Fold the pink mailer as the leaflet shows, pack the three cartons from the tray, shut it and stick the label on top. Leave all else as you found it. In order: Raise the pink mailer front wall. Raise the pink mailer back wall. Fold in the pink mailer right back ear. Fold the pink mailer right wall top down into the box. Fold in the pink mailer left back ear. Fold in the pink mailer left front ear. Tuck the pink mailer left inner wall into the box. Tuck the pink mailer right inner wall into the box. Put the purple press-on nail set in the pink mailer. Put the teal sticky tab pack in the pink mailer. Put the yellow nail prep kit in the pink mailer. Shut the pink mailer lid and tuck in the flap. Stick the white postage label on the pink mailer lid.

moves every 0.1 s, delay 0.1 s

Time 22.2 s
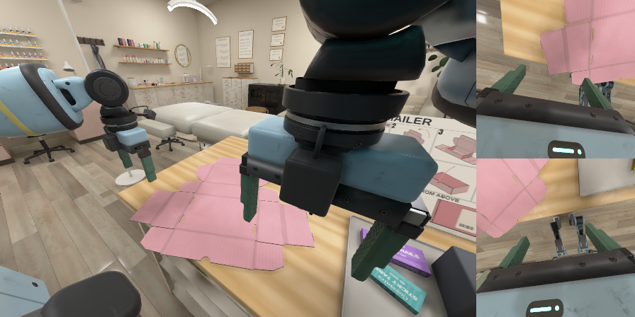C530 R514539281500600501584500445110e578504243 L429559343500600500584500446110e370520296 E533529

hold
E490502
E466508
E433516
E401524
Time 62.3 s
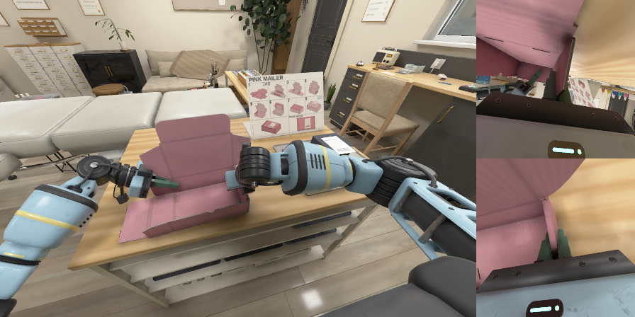C541 R499604345487586549596499529010e583563311 L446599342584550522474500597003e389585254 E486541

R496516501500499500500
R497512500500501498510
R497511500500501497503
R498511500501502497505
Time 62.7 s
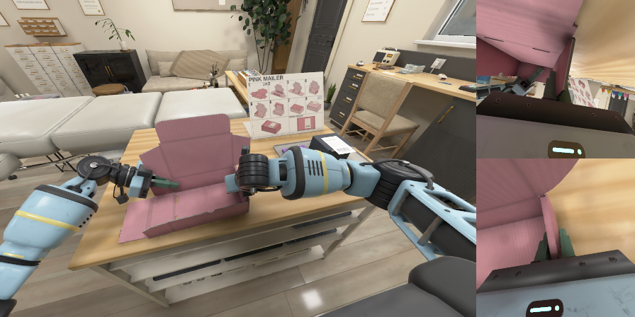C541 R499607345487585551596497528021e582565310 L446599342584550522474500597003e389585254 E486541

R498513500501502497500
R498514500501502498500
hold
hold
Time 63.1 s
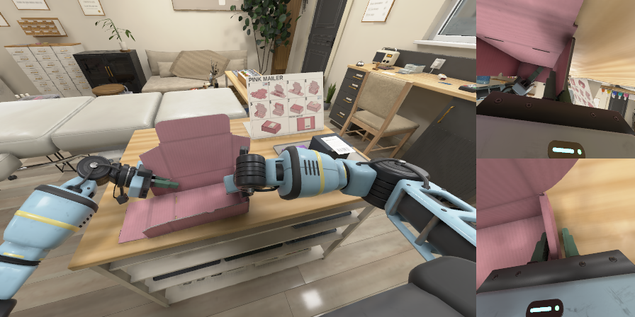C541 R499608345491585551596494528026e581565311 L446599342584550522474500597003e389585254 E486541

hold
hold
R497503499500499502500 L503502500500502500527
R496494498497497505500 L502503499
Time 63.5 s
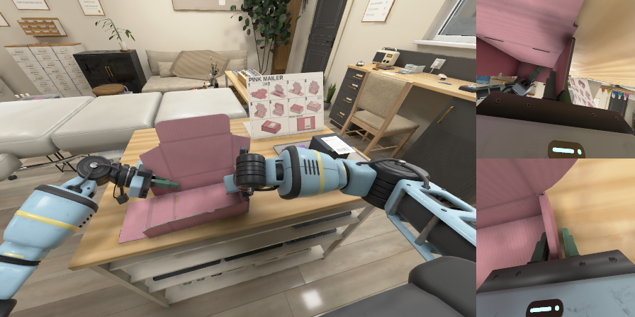C541 R499608345490586550596495528026e581565311 L446599342584550522474500597003e389585254 E486541

R498493499499498504500 L495503497500501500500
R499495500501500502474 L484501494
L473503490500499500500
L466506487500498500500
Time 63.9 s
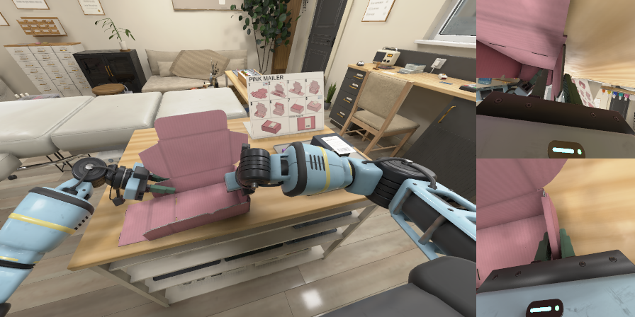C541 R498606344485587547595500531012e583564310 L442600340584550522475500597030e388585252 E486541

L470506488500498500500
L479504492
R501500500 L490502496
hold
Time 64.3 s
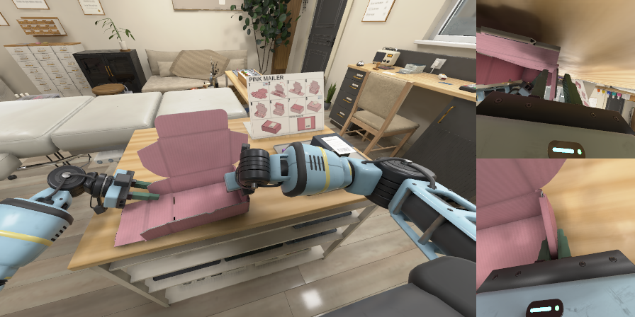C541 R498606344485587547595500530009e583564310 L431602335583550524473500596030e383585246 E486541

hold
hold
L501498493500498499500
L503496485501496497500
L512496479503497491500
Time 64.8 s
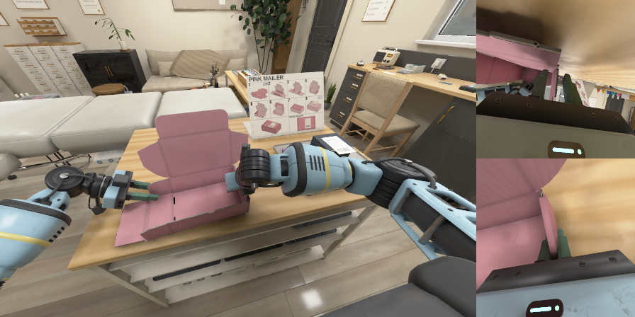C541 R499606344485587547595500530009e583564310 L431602334584549524472500596030e382585244 E486541

L523497477504498487500
L531499483503499489500
L536499492502500493500
L535500506501501496500
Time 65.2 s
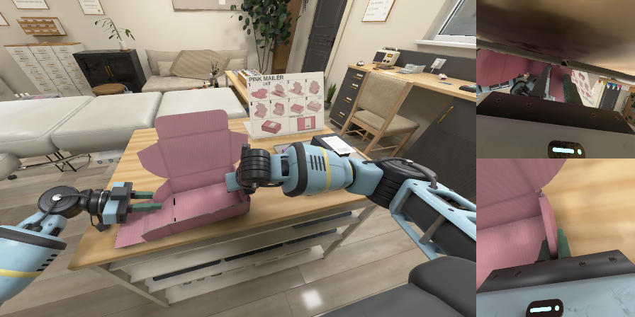C541 R499606344485587547595500531009e584564310 L439601326588536530468500595031e381592233 E486541

L529502516
L517501520
L507501518
L502501511
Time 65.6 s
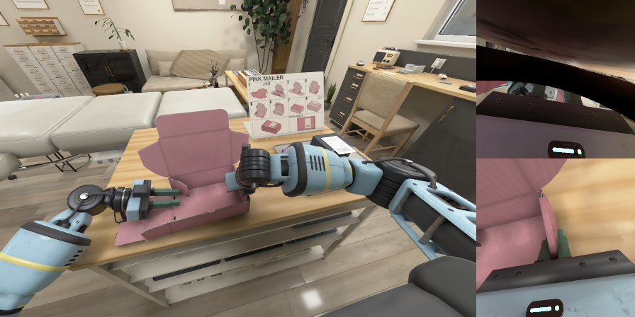C541 R499606344485587547595500530009e583564310 L451601331590533529469501595030e387595239 E486541

L499500503500500501497
L491498492499500504500
L481496482499500506488
L469495471498500506500
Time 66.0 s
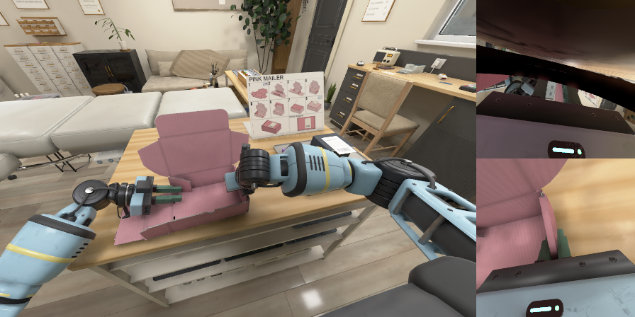C541 R498606344485587548595500530009e583564310 L450601332589535529469500595027e386594241 E486541

L461495461498500505486
L461496455499500503500
L468497452
L484498448
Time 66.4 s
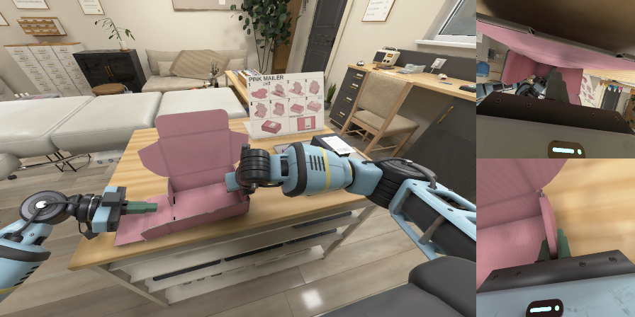C541 R499606344485587547595500530009e583564310 L435599316586542528469500595000e374589225 E486541

L501499447
L518503461499501503500
L527506480498500505500
L524506502498500505500
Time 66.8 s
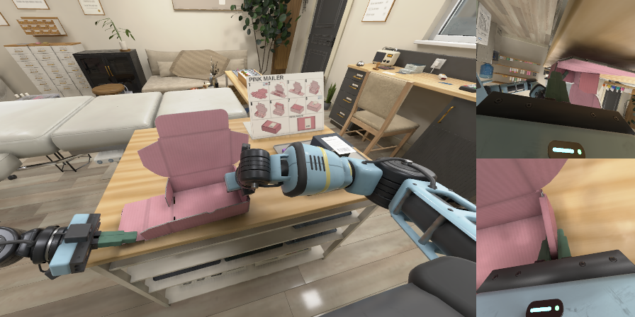C541 R499606344485587547595500530009e583564310 L434599296585544528469500595000e367583207 E486541

L516504520498501504500
L512500530
L512498533500500501500
L516498531
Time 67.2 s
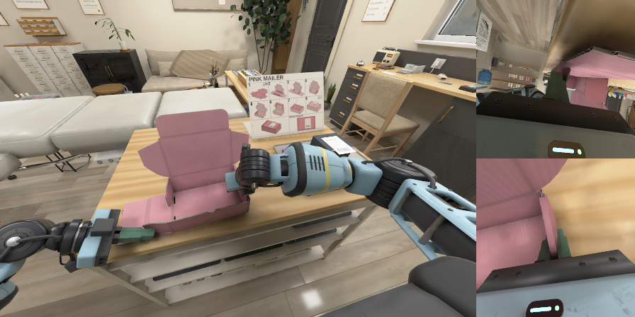C541 R499606344485587548595500530009e583564310 L442601302583550526469501595000e370586216 E486541

L522499527
L527500518
L528501506
L523502496
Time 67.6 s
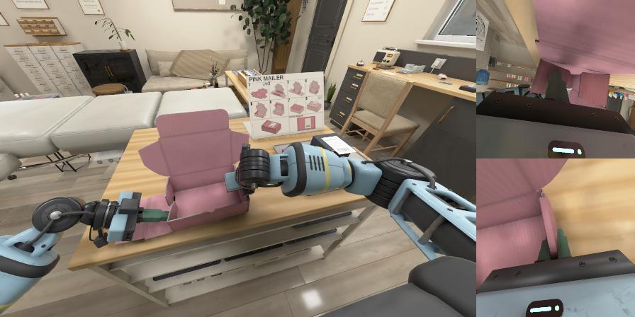C541 R499606344485587547595500530009e583564310 L451600313583550526470500595000e377590229 E486541

L514501490
L496499492502499495500
L477494497503500491500
R500500501499501502500 L459488499503500489500
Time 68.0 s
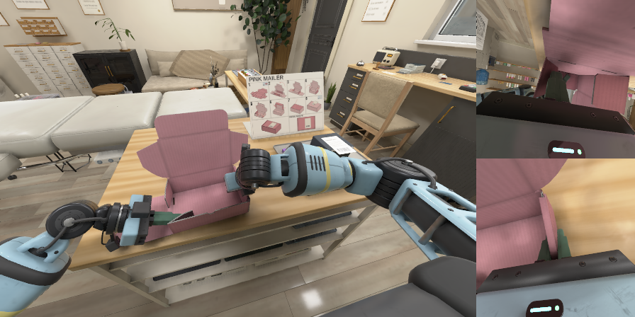C541 R498606344484587547595500531009e583564310 L456600310584547528469500595000e377592227 E486541

R501500501498501505500 L448480500503500489500
R502500501497500509500 L445475500
R501499500497500511500 L446474499501500498500
R502499500497500510500 L445480496
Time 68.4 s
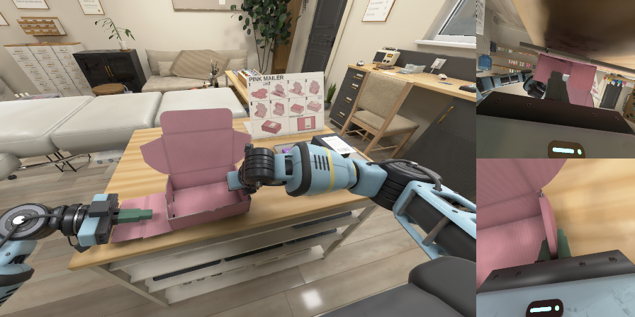C541 R499606344479587545595508530009e587565309 L436592310589535529469500595000e373589220 E486541

R501499500498500507500 L443491493
R500498501499500504500 L447507489
L456523488
L482534494
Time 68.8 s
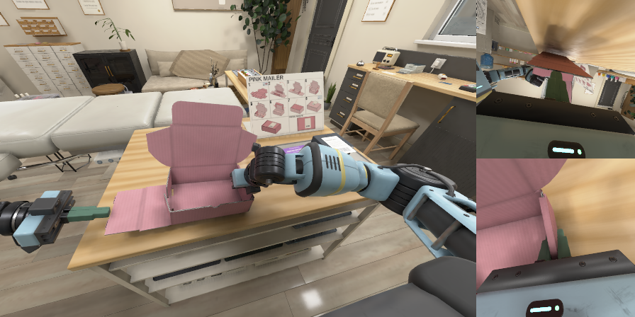C541 R499606344469585543594519530009e591566307 L412588307589534530468500595000e367583215 E486541

L509536503500501500500
L531524510
L540506513502501502510
R500500499501500498500 L533487510513509509506
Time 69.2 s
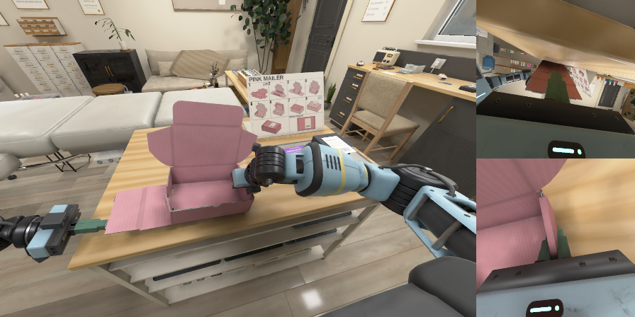C541 R499606344469585542594519530009e591566307 L413601308590534529469500595000e371587215 E486541

R499501499502500495500 L521475506525517517512
R498501500503500492500 L513476503532521522500
R498500500503500490500 L512483502535522523518
R499500499503500490500 L512489502534523523500
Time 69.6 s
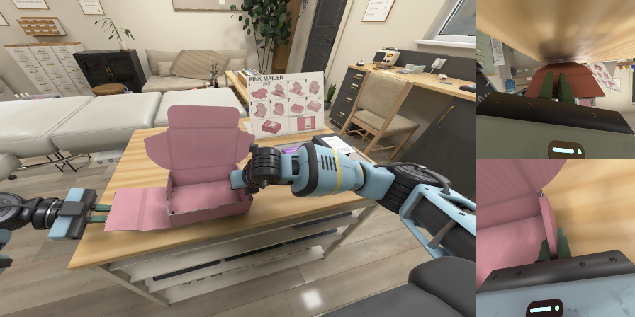C541 R499606344475586545595512530009e588566308 L423593311586545523493465593012e372586223 E486541

R499501499503500492500 L513491503534523523515
L513493505534522522500
L513496508535523522517
L513498509534523523500
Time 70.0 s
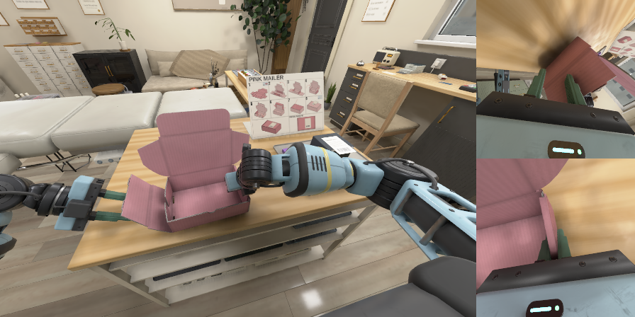C541 R499606344483586547595501531009e584564310 L429590312575562524539429558039e372584228 E486541

L515498510532521522513
L521502510519513514500
L527506510507505506497
L530507510500500505500
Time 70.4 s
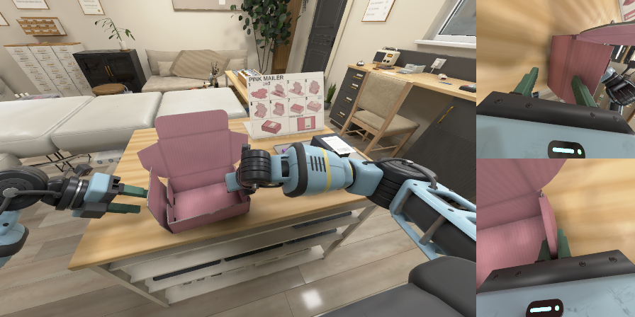C541 R499606344485586548595500531009e584564310 L436589317563570533571431511066e374584234 E486541

L531507510497498509493
L527508507494496516500
L521509505492495524500
L512510503492494529500
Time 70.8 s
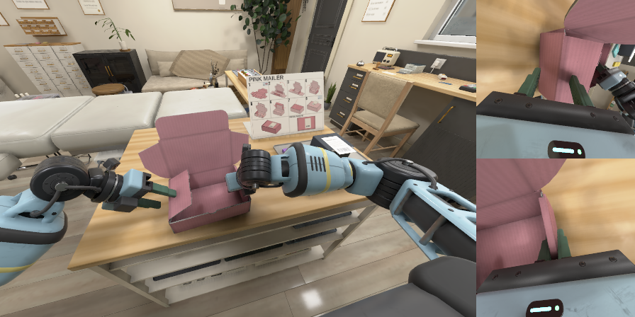C541 R499607345485587548595499531009e584564310 L448592320552579532580442515058e381583245 E486541

L504510502494493530495
R498498499499500502500 L499510504500493530500e518478530
L495512506506493529500e510472524
L492514507508493526500e505470519
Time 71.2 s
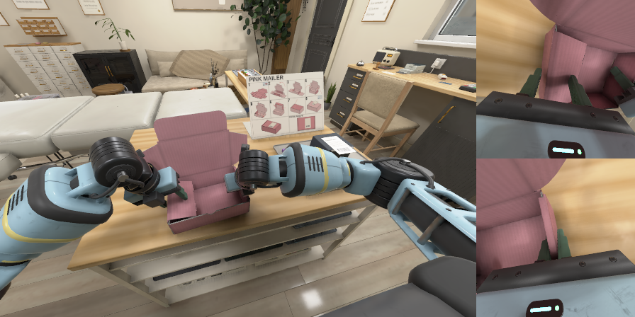C541 R499607344487587548595498530009e582564310 L451596322511595529595481526053e389574261 E486541

L490515507508493521494e506474515
L491513508507493518500e509479514
L491512508506494514478e509484511
L492507506505498505500e498492501
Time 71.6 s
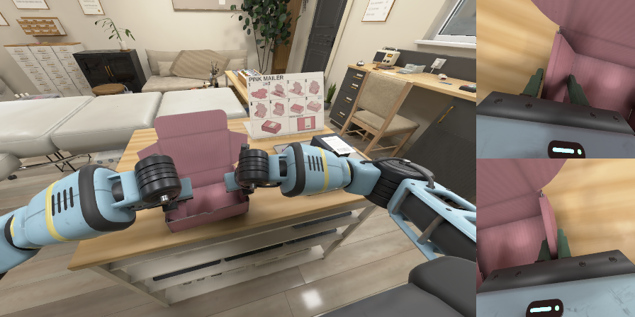C541 R498606344486587548595499530009e582564310 L448602325477589539593509535047e393563269 E486541

L495502503504503496490
L497501500503505492490
L497501499502504493490
L499501500501503495491
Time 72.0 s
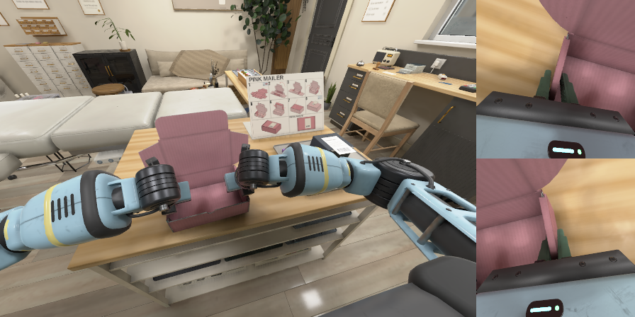C541 R499607345487587548596498529009e583564310 L445603326478586545594506534018e389561266 E486541

L499500500501502496492
L499500500500501498495
L499501500500500500495
hold
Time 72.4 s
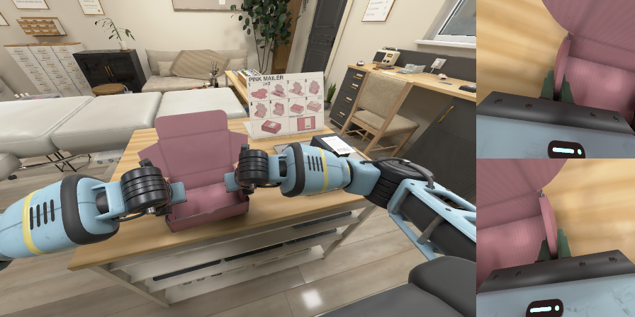C541 R499606344486587548596499530009e582564310 L445603326485587548595500530009e386562263 E486541

hold
R500499499
hold
L499501500500499500507
L499504501
L498507502501499501500
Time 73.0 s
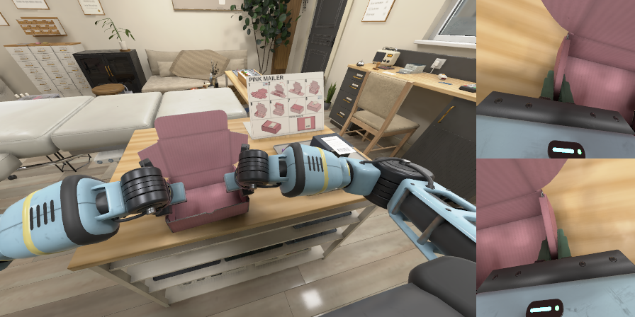C541 R499606344487587548596498530009e582564310 L445604326485586548595499530009e386562263 E486541

L498510502502499502500
L497510502502499502500
L497511501500498503507
L497510500499496504510
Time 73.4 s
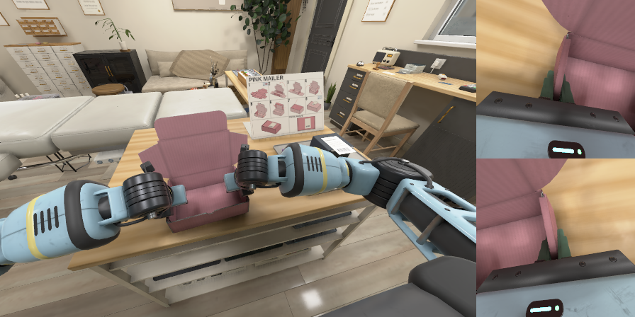C541 R499607344488587548596498529009e582564311 L445606327485585551595499530010e385563263 E486541

L498509499498496505504
L499508500498497505506
L499510500499497504500
L498511500500497503500
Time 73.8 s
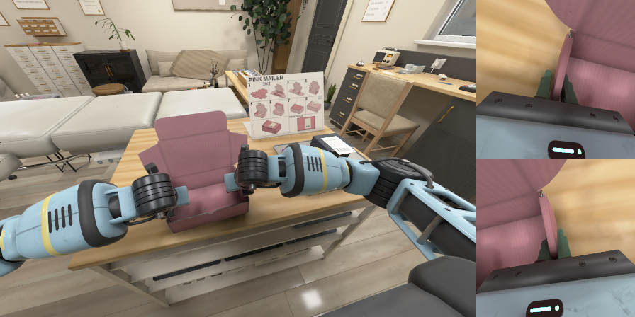C541 R499607345488587548596497529009e582564311 L444607327478585548594505533025e388563265 E486541

hold
hold
L500510501501499502500
hold
hold
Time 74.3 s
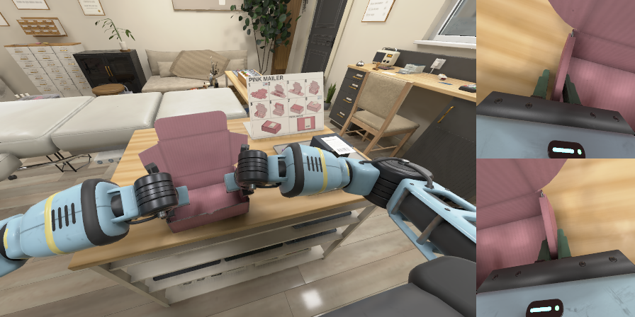C541 R499607345488587548596497529009e582564311 L444608327477585547594506534026e388563265 E486541

hold
L500512501
L500513501
hold
L500513501
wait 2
R498498500499498503531 L501501500501502498500
R499496499 L503491500501504494500
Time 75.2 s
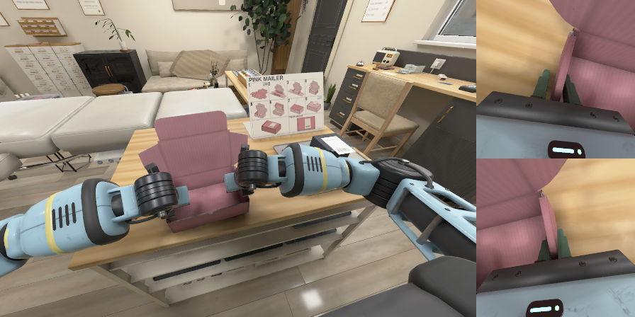C541 R499607345487587548596498529011e582564311 L444608327478586546594506534026e388564265 E486541

R503489496497499501500 L501489500
R505477491495500499508 L501493500502501499474
R509463487492503498500
R514455488489507498504
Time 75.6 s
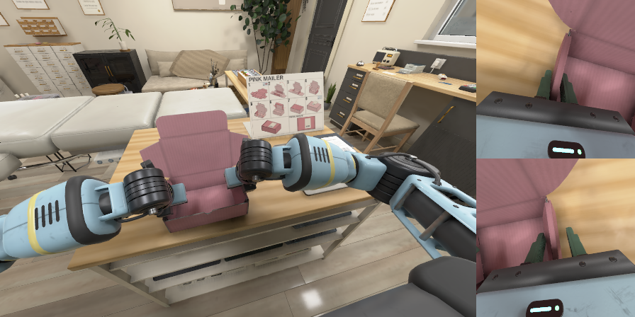C541 R500599341486589543595500530041e583561311 L445605326485587547595500530012e386562263 E486541

R521465500489516500500
R526481515490525502505 L500500499
R528494523490530503500 L501500494
R528498526491531504505 L503500489
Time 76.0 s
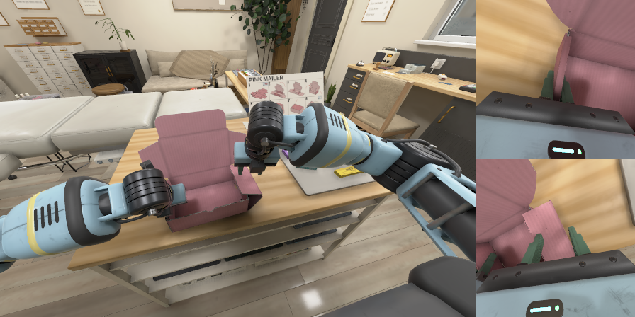C541 R509586343495595532600505502050e585554312 L445605326484587548595500531009e386562263 E486541

R528499526492531503500 L503500486500500500500
R528499526492532503504 L503500487
R527499526493531503500 L502500493
R526499526493531503505e502494500
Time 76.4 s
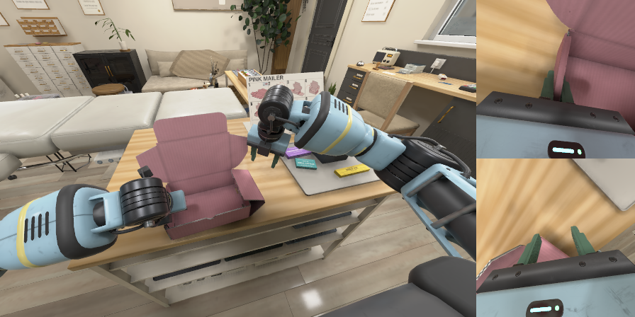C541 R521585354502598521589508455059e587553311 L446605320484586548595500531009e385563262 E486541

R526499526493531503500e501492501
R526499525493531504505
R526499525492531504500 L500500499
R525498525493530503500
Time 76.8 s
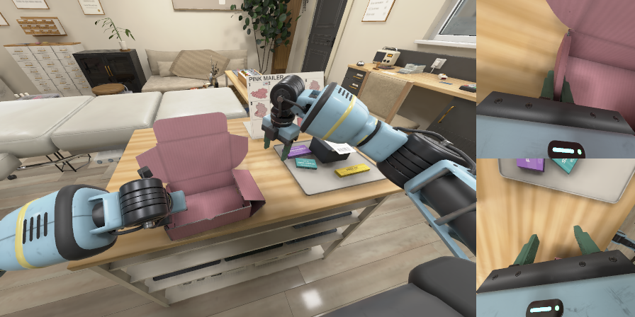C541 R531584364503599510563506422069e587551312 L446605320484587548595500531009e385563262 E486541

R520499520494524502500 L500500500
R514499514496517502500
R507500507498509501500
R502500502500503500503
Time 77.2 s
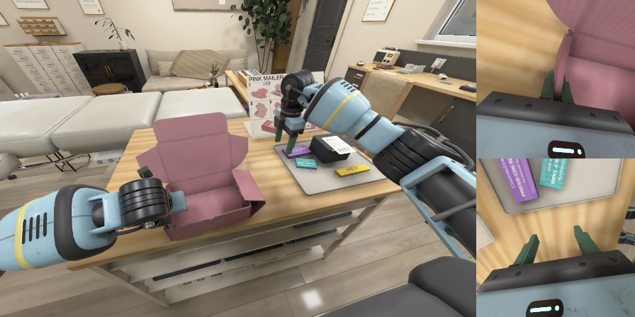C541 R541583373500600499529499404069e585549313 L446605320484587548595500531009e385563262 E486541

hold
hold
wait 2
B501498500
B503494500
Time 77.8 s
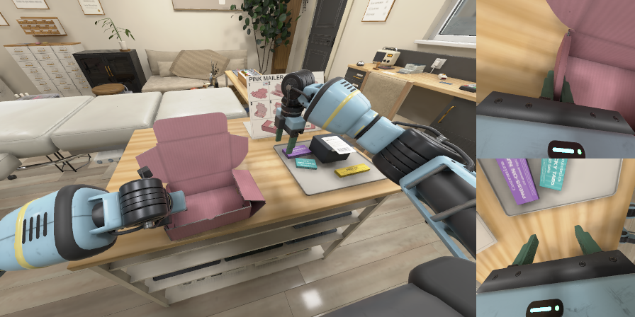C541 R541583373500600500528500404072e584549313 L446605320484587548595500531009e385563262 E486541

B506487500
B509480501
B512474501
B514469501
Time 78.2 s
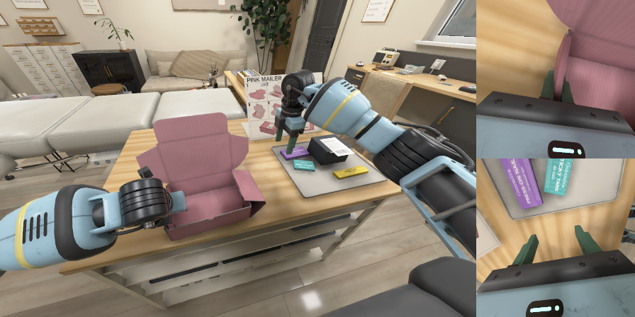C541 R541583373500600500528500404072e585549313 L446605320484587548595500531009e385563262 E486541

B515467501
B515466501
B515467501
B514470501
